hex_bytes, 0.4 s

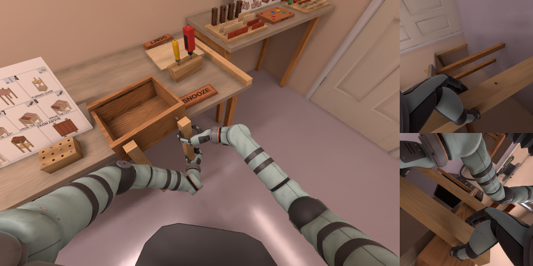R -69 513 352, -64 25 73, -76 -1 -66, 46, tips 13 8 105, 18 68 106, 4 65 105. L -70 728 356, -57 46 68, -77 -1 -64, 34, tips 13 -14 105, 18 -61 105, 4 -61 106. Base. Head 8 44. Camera 1282, -2 83 55, 100 3 0

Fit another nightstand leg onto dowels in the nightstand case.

8008008008008008009508008207FA7FF7A28018007C6800800800800800800800C45800800800800800800800800800800800800800800
